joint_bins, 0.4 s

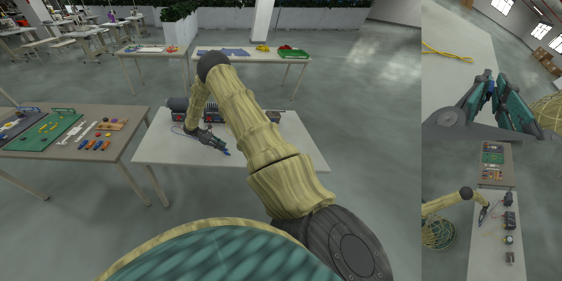R joints 107 11 6 84 133 92 153, 634 -419 925, -73 -58 -35, -67 70 24, 13. Torso joints 760. Base. Head -30 45. Camera 121 -42 1611, 61 -35 -71, -50 -87 0

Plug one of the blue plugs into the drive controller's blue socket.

130 123 129 130 97 129 82 0 128 128 128 128 128 128
